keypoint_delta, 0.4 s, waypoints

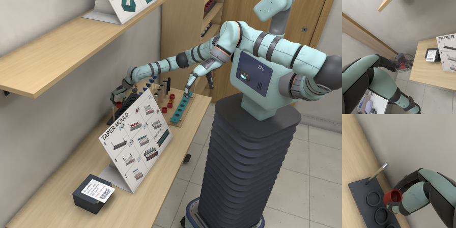R -244 962 1325, 2 100 0, -100 1 -7, 26, tips 13 19 104, 18 57 105, 4 57 105. L 117 515 801, 0 100 0, 86 0 51, 81, tips 13 10 103, 18 -89 104, 3 -90 105. Base. Camera 1067, 3 61 79, 100 -5 0

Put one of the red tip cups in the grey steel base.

R493556485483500499511499499t501513497i499491498m500496498 L501500500498500501498500501 B500500500
